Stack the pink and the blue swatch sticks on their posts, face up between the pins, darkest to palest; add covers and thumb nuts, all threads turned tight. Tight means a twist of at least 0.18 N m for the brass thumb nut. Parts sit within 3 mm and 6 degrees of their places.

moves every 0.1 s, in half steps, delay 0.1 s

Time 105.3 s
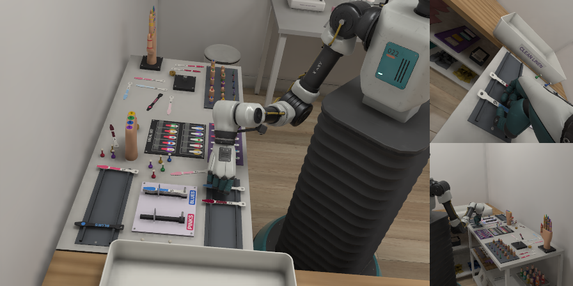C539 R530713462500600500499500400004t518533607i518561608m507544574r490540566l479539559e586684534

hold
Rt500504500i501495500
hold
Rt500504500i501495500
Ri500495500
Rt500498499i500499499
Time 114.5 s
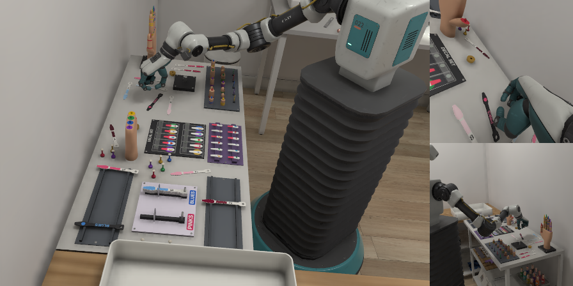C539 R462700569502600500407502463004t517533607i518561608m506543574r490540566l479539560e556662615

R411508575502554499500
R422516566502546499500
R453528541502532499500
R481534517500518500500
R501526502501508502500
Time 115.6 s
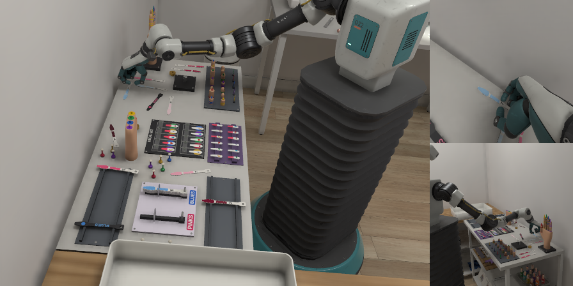C539 R444708584503600500400503502004t517533607i518561608m506543574r490540566l479539560e546660599

R504532498
R504526498
R504518500
R504508500
hold
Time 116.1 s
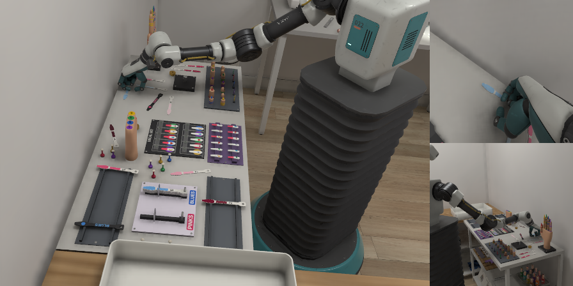C539 R444715584504600500400504503004t517533607i518561608m506543574r490540566l479539560e547662596

R509500500
R513500501
R516500501
R515500500
R513498499
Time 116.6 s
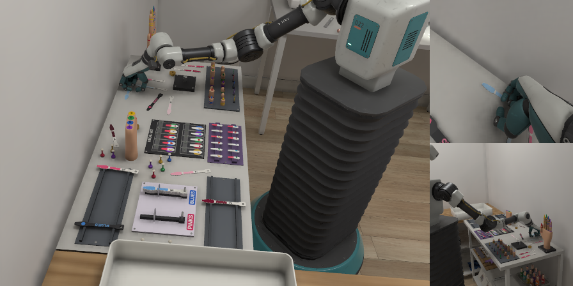C539 R445715584503600500400503503004t517533607i518561607m506543574r490540566l479539560e548663598

R509492500
R504482500
R493468499
R482456499
R474462501
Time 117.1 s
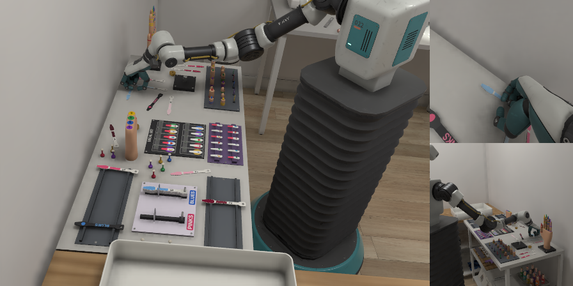C539 R446713584504600500400504503004t517533607i518561608m506543574r490540566l479539560e548662599

R477476502
R487488499
hold
hold
hold
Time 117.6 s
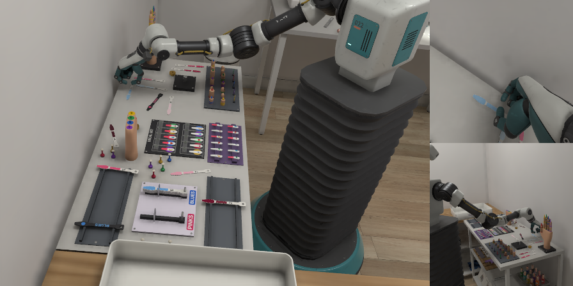C539 R441708584504600500400504503004t517533607i518561608m506543574r490540566l479539560e544659596

hold
R504512500502500504500
R504526500501500508500
R504534500
R503528501
R503520501
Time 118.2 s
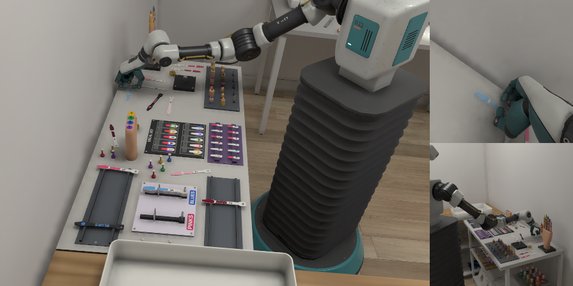C539 R441714584500600500400500503004t517533607i518561608m506543574r490540566l479539560e546661595

R504512498
R504502498
hold
Rt500504500i500495501
hold
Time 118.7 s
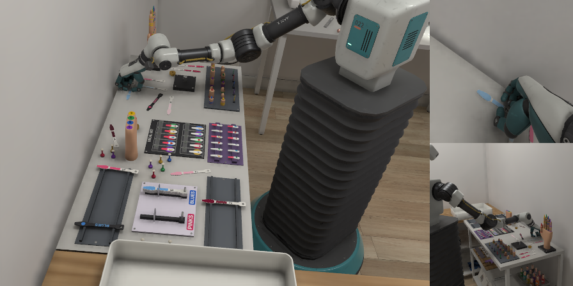C539 R441716584500600500400500503004t517533606i518561608m506543574r490540566l479539560e546661594

Rt500504500
Ri500495500
Rt500497499i500499499
Rt501500498i501497498m500500498r500500498l500501498
Rm500500497r500500497l501500497
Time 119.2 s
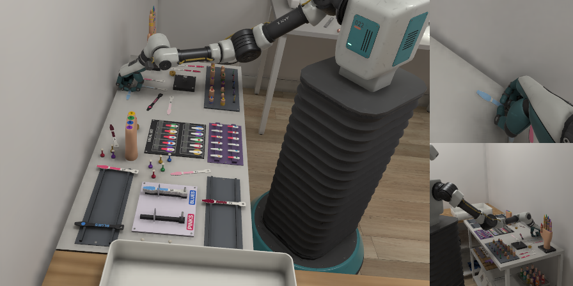C539 R441716584500600500400500503000t517536607i519556608m506543574r490540566l479539560e545661594

Rm500500497l501500497
Rm500500497r500500497l501500498
Ri500498500m500500497l500501498
Rm500500497r500501498
Rr500501498l500501498
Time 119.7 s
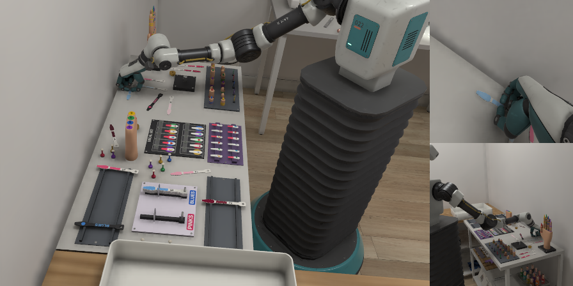C539 R441716584500600500400500503000t518535606i519555607m506544569r490540562l479540556e546661594

R504500500t500503499i500497499
Rm500501498r500501498
Rl500500499
hold
Rr500501499
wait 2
R504482500
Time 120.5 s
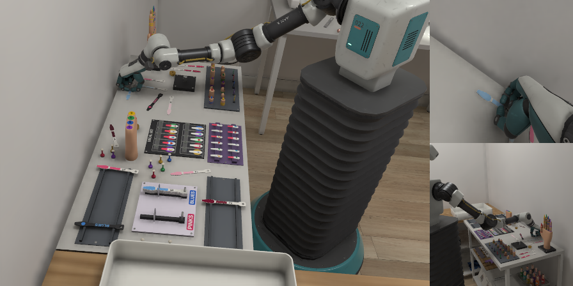C539 R441716584500600500400500503000t518535606i519555607m506545566r490542558l478540553e545661594

R508462499500504500500
R520434491500512500500
R543424483500522500500
R571436468500530500500
R593462458500536500500
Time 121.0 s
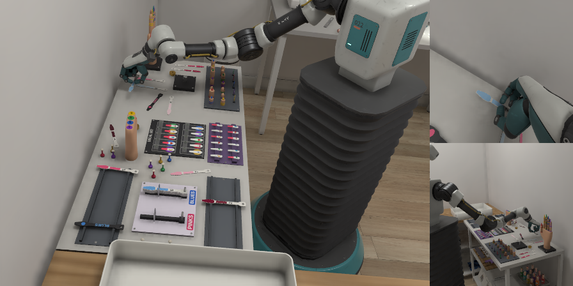C539 R446704582500600500401500513000t518535606i519555607m506544566r490542558l478540553e548662599

R607482449499542498500
R608492449499544498500
R608496449499546498500
R608500449500546500500
R608500449502544499500
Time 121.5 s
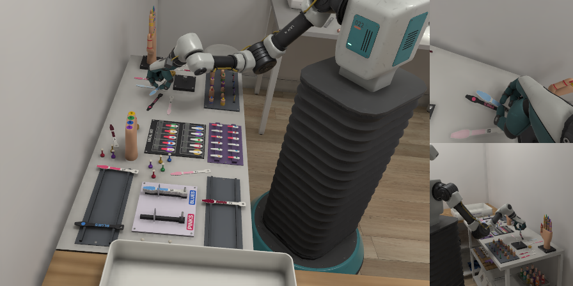C539 R472701570499600500413500549000t518535606i519555607m506544566r490542558l478540553e562673597

R607508449501540497500
R590528457499536498500
R571550468499530498500
R542554481501520497500
R518544492502510499500
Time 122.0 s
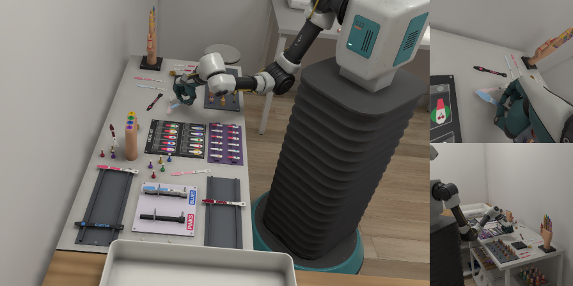C539 R494708560500600500432500573000t518535606i519555607m506544566r490542558l478540553e578683580

R505524498500504500500
hold
hold
hold
R502504499500498500500
R502512499500494500500
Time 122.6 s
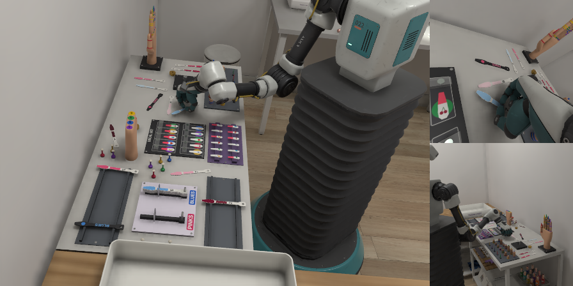C539 R495713559500600500434500575000t518535606i519555607m506544566r490542558l478540553e581684578

R503512501
R502508499
R502502499t500501500i500499500
Rt500499500i500501500
Rt500496500i500504500
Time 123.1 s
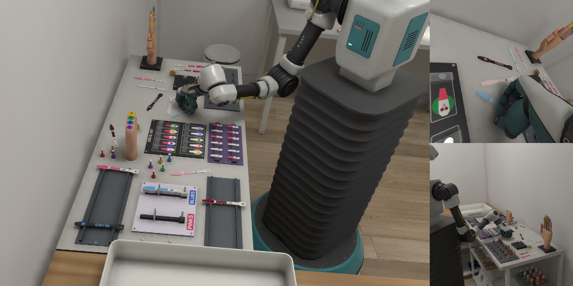C539 R495716559500600500432500573000t518535606i519555607m506544566r490542558l478540553e582685579

hold
Rt500499500i499504500m500499503r500499503l500500502
Ri499503500m500499505r500498503l500500503
Rm500500506r500498504l500500503
Rm500500502r500498503l500500503
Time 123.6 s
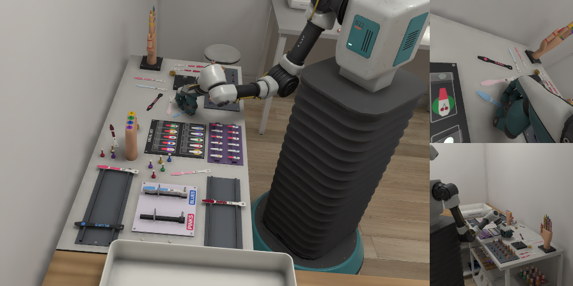C539 R495716559500600500432500573004t518532606i518560607m506543569r490541561l478540555e582685579

Rm500500502r500500502
Rm500500502r500500502
Rr500500502l501500501
R502490499500496500500m500500502r500500502l501499502
R502478499500492500500l500499501
R502470499500476500500l500499501
